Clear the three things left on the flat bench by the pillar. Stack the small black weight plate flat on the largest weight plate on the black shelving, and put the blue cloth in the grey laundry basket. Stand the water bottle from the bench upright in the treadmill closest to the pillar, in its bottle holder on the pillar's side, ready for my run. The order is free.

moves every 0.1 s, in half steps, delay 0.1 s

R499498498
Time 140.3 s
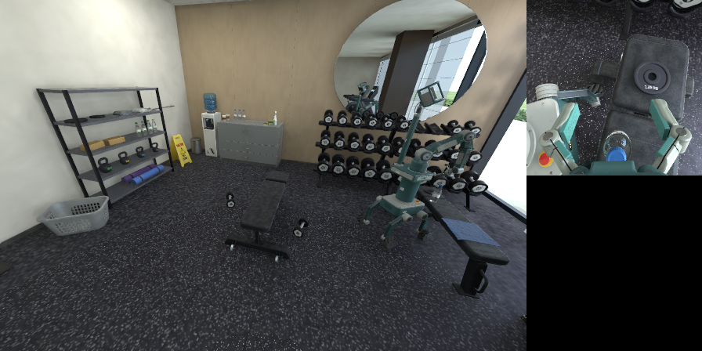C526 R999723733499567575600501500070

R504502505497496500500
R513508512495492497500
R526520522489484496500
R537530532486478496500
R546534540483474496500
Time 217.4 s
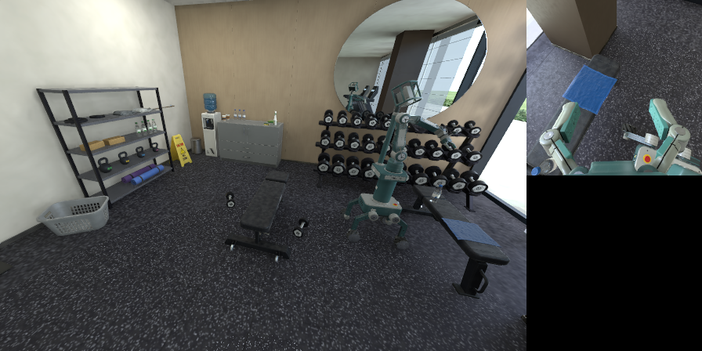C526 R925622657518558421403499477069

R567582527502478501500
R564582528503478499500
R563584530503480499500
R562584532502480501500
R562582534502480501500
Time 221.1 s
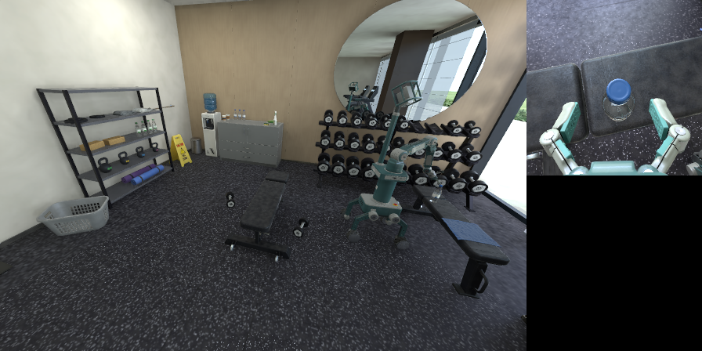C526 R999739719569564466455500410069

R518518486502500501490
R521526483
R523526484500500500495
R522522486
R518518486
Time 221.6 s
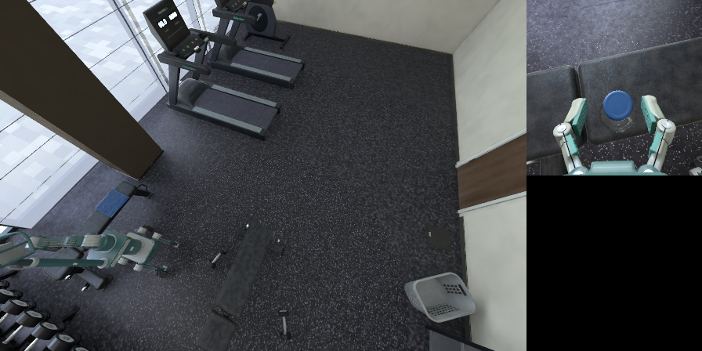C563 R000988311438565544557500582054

R493510510
hold
hold
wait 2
R506496502500500500492
R510496501500500500460
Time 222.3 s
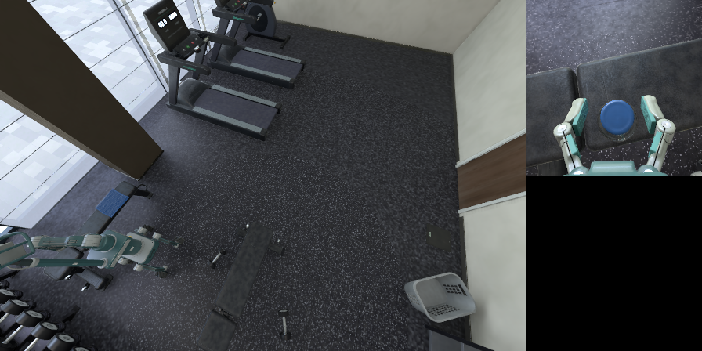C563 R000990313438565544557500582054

R508496500499500502460
R504498501499500502460
R502498501500500500490
R502494501500500500490
R501478502500500500490
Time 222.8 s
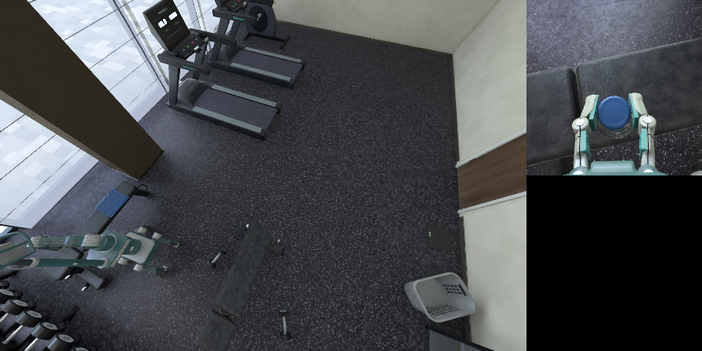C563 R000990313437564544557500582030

R503456503
R506436508
R512428514500504500500
R522418532500508500500
R534414548500510500500
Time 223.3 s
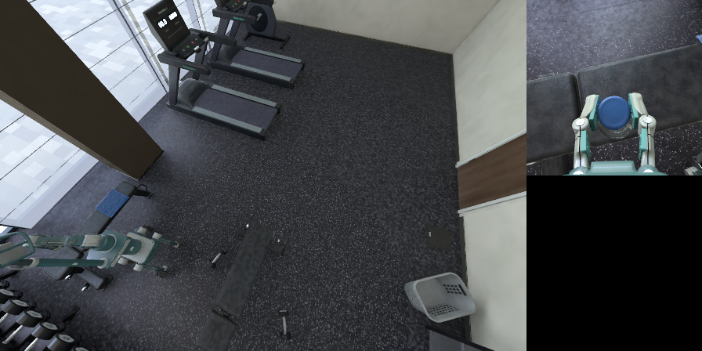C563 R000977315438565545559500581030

R542414561500514500500
R545418564502516501500
R549418567502516501500
R549418567500516500500
R548418569500516500500
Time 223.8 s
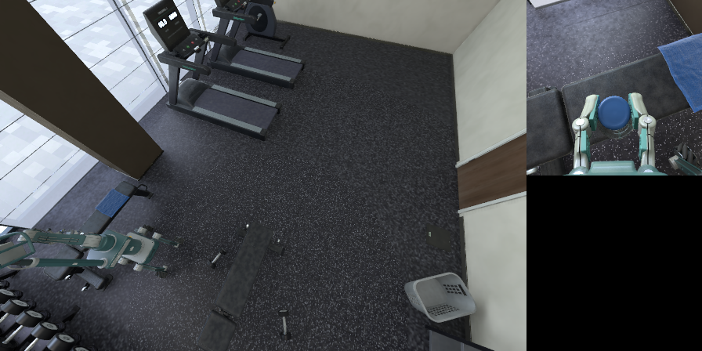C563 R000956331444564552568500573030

R548418569500516500500
R548416569500518500500
R547416566500518500500
R549416567500516500500
R549418567502516501500
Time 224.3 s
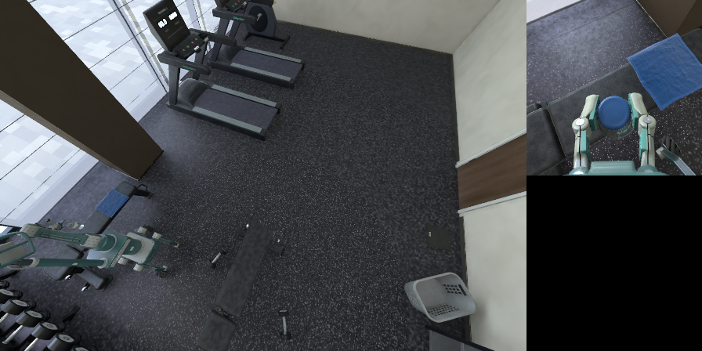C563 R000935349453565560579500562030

R549416567502516501500
R549416565500516500500
R552416562500516500500
R553414558500516500500
R553414554500516500500
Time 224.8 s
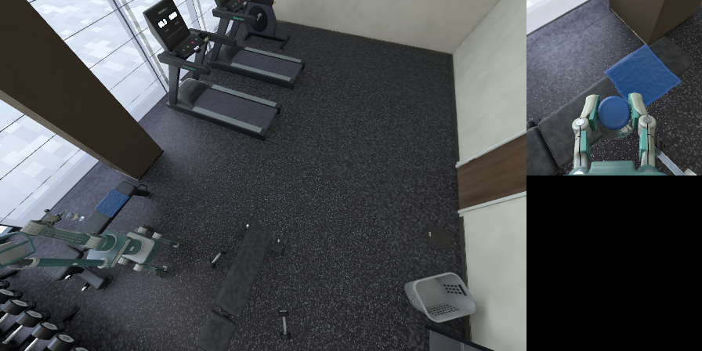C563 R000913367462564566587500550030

R555412554500516500500
R558410551500518500500
R559410547500516500500
R560410543501516498500
R561408541502516499500
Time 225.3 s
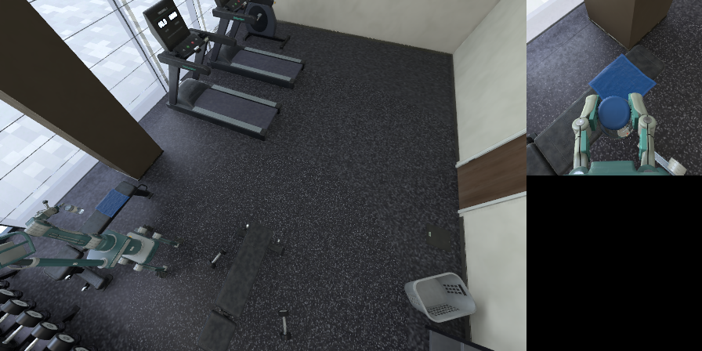C563 R008890380472565571593500537030

R560408537502516501500
R563406534500516500500
R564406530500516500500
R565406528500516500500
R566406524500514500500
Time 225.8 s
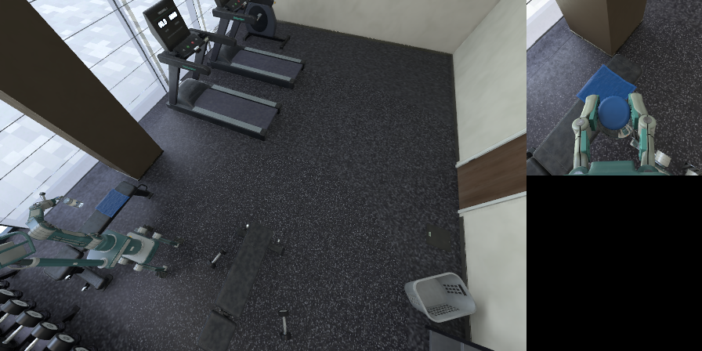C563 R024867390482565574597500523030

R566406522500514500500
R568406518502514501500
R569408515502514499500
R569406513501516498500
R568406510500516500500
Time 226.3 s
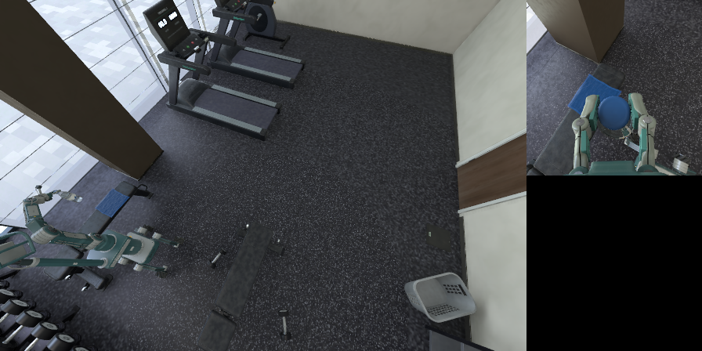C563 R042843395492564576599500510030

R569406508500514500500
R571406507500514500500
R571406507502514501500
R569406506502514501500
R569408506500514500500
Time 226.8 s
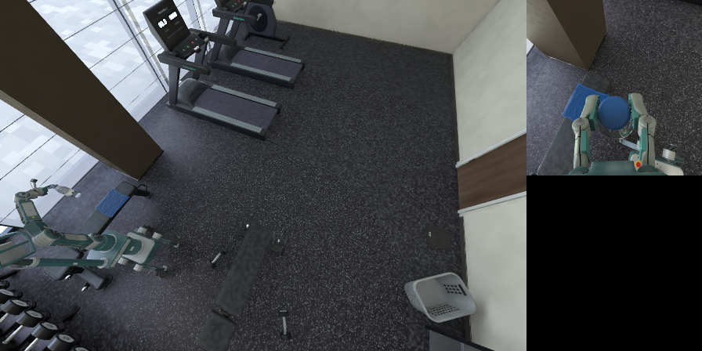C563 R061818397502564576600500497030

R569408506500514500500
R567412508501514498500
R561420506501512498500
R546438506502510501500
R532456504502508501500
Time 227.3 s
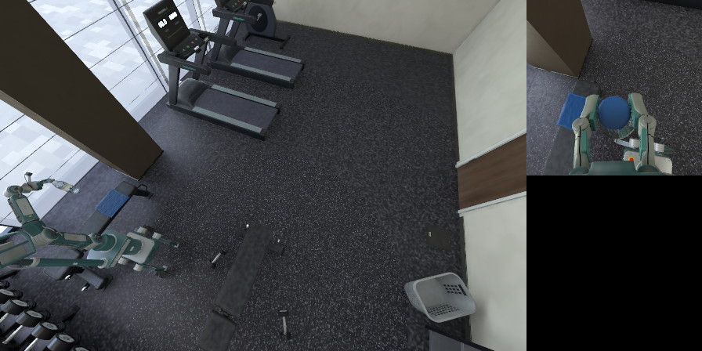C563 R078796398511565575599500486030

R516476503
hold
R501496498
hold
hold
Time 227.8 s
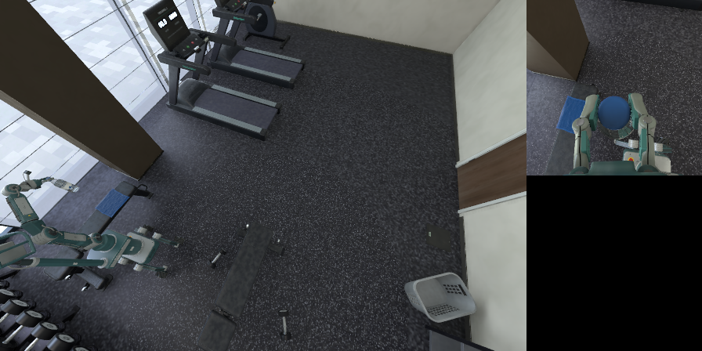C563 R081793399513564575599500483030

hold
R501496498
R501498496
hold
hold
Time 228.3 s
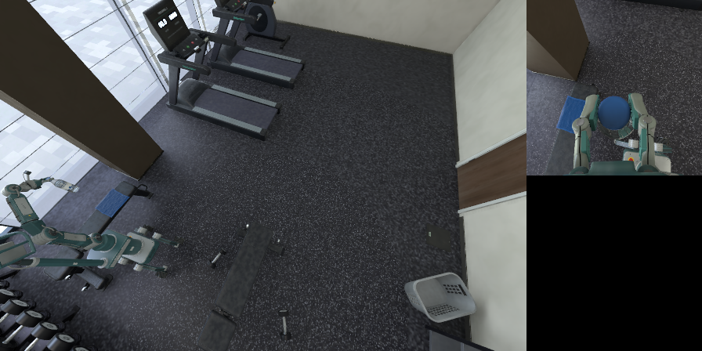C563 R081793398513564576599500483030

hold
B500499500
B500496500
B500491500
B499486501
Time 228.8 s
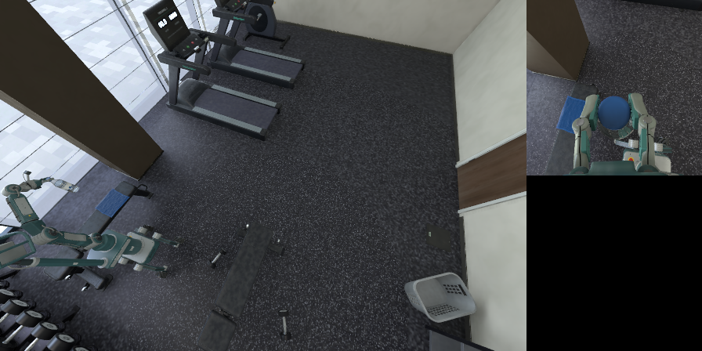C563 R081793399513564576599500483030

B499481501
B499476501
B500472501
B499469501
B499465501
